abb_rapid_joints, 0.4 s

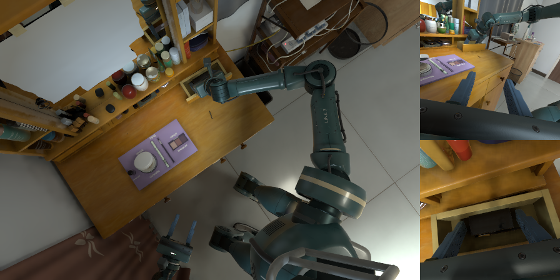R joints 69 68 -89 97 -134 62 77, 528 -437 25, 46 -29 -84, -54 -84 0, 86. L joints -2 22 -8 116 -81 72 -67, 355 59 110, 8 -99 -10, -100 -8 0, 50. Torso joints 315. Base. Camera 358 -130 1097, 4 -10 -99, -91 -43 1
T_ROB_R: MoveAbsJ [68.9,67.6,-88.9,97.4,-134.5,61.5,77.5], vmax, fine, tool0;
T_ROB_R: g_MoveTo 86.2;
T_ROB_L: MoveAbsJ [-2.1,21.9,-7.8,116.0,-80.6,71.7,-67.3], vmax, fine, tool0;
T_ROB_L: g_MoveTo 50.1;
Set_torso [314.7];
Set_base [0.0,0.0,0.0];

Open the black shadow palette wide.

T_ROB_R: MoveAbsJ [69.0,67.6,-88.8,97.5,-134.4,61.6,77.4], vmax, fine, tool0;
T_ROB_R: g_MoveTo 64.2;
